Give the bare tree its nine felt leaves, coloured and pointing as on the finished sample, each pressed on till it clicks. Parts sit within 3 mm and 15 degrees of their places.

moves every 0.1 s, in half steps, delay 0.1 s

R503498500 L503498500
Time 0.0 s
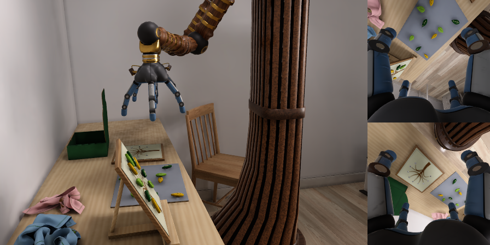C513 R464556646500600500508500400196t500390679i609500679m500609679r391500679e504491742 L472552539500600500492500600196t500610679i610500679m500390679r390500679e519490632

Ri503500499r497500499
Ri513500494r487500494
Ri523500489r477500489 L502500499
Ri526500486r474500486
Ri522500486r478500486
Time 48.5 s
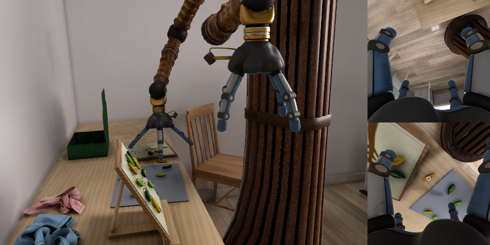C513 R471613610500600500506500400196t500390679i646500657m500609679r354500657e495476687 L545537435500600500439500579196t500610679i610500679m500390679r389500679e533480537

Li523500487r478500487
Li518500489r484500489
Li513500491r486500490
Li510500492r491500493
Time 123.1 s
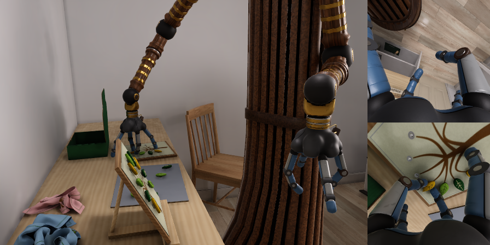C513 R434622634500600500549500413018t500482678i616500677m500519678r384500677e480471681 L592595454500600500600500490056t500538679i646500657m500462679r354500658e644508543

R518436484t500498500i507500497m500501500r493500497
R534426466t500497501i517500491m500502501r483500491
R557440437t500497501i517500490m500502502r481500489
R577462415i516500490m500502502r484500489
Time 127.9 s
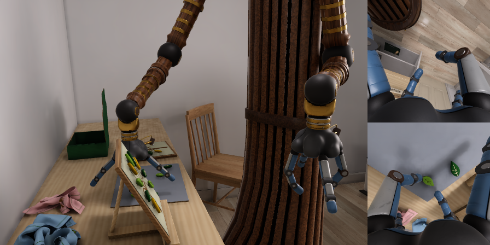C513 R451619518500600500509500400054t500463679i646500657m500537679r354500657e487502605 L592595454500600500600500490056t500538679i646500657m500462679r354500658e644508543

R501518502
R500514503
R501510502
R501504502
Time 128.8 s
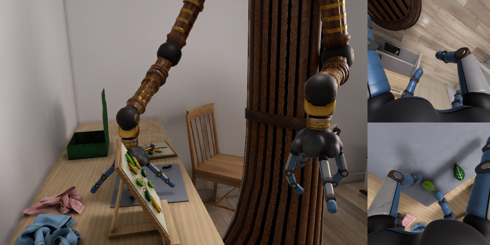C513 R451625518500600500510500400054t500463679i646500657m500537679r354500657e487502602 L592595454500600500600500490056t500538679i646500657m500462679r354500658e644508543

hold
R501498502501500502500
R504496502
hold
hold
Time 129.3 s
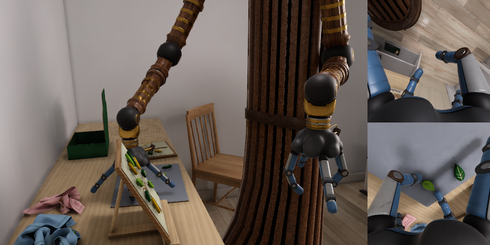C513 R451624518500600500510500400054t500463679i646500657m500537679r354500657e487502602 L592595454500600500600500490056t500538679i646500657m500462679r354500658e644508543

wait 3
Rt500506500m500495500
R501500502
Rt500506500
Rt500506500m500495500
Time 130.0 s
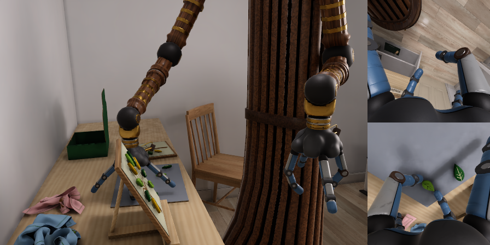C513 R452624518500600500510500400047t500467679i646500657m500534679r354500657e487502602 L592595454500600500600500490056t500538679i646500657m500462679r354500658e644508543

Rt500501500m500495500
Rt500503498i499500501m500496498r501500501
Rt500506497i497500503m500491496r504500504
Rt500509495i492500507m500488494r508500506
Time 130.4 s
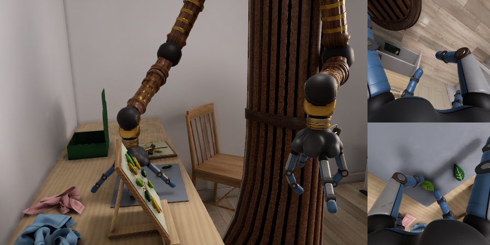C513 R452624518500600500510500400043t500469680i646500658m500532680r354500658e487502602 L592595454500600500600500490056t500538679i646500657m500462679r354500658e644508543

Ri491500508m500489495r508500506
Rt500509496i491500507m500488494r508500506
Rt500508497i491500507r508500506
Ri492500505m500488495r508500505
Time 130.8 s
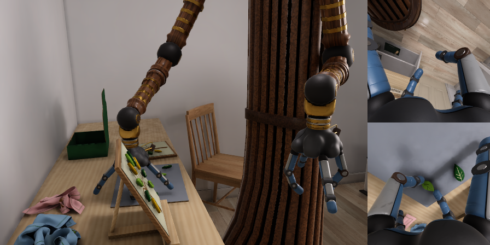C513 R452625518500600500510500400041t500471678i637500665m500531679r363500664e487502602 L592595454500600500600500490056t500538679i646500657m500462679r354500658e644508543

Ri493500505r508500505
Rr508500505
Ri495500503r508500505
R501488502i499500500r509500505
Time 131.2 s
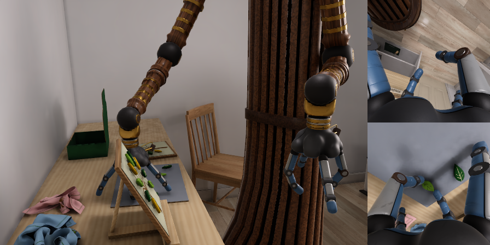C513 R452625518500600500510500400041t500471679i629500671m500531678r373500671e487502602 L592595454500600500600500490056t500538679i646500657m500462679r354500658e644508543

R501470502r509500504
R499452508499502498500i498500501r507500503
R498434523i495500503e502504551
R497434539500508500500e523514557
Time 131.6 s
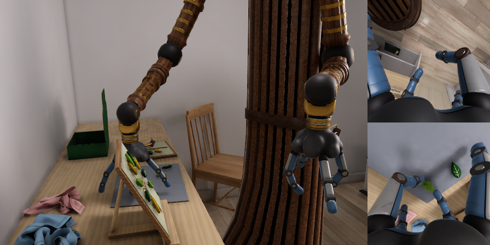C513 R451618519500600500509500400041t500471679i627500672m500531679r383500676e487503606 L592595454500600500600500490056t500538679i646500657m500462679r354500658e644508543

R493452559500520500500e565532547
R491468569502528499500e597540530
R491476572502532499500e612538506
R492486573503536500500e617534486
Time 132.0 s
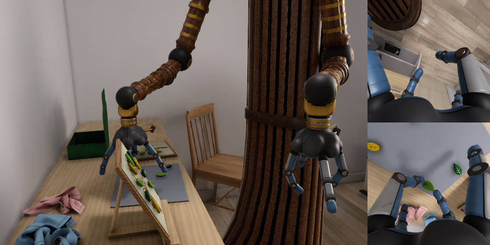C513 R449607530500600499496499400041t500471679i622500675m500531679r384500677e501509617 L592595454500600500600500490056t500538679i646500657m500462679r354500658e644508543

R490494574504536502500e616526463
R490498580503538500500e610516447
R490500596503544500500e599508443
R488504608504550502500e579502447
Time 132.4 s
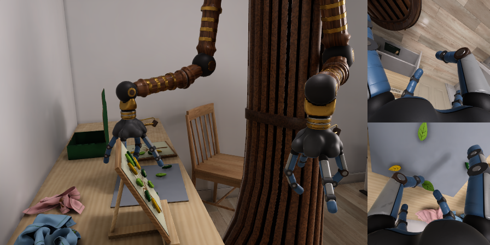C513 R447604546501600498469498405041t500471679i622500675m500531679r384500677e528515610 L592595454500600500600500490056t500538679i646500657m500462679r354500658e644508543

R485504617504556502500e554498456
R483504621504558499500e532496470
R481504622504558499500
R479506622503558500500
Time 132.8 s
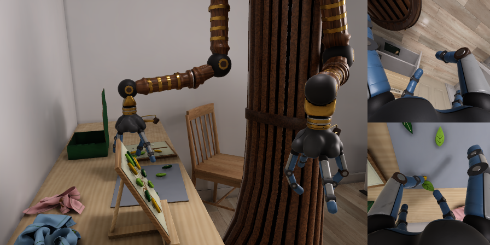C513 R443605571500600498433499426041t500471679i622500675m500531679r384500677e541515600 L592595454500600500600500490056t500538679i646500657m500462679r354500658e644508543

R479506622503558500500
R479506622503556500500
R479508619503552500500
R478508618502546499500
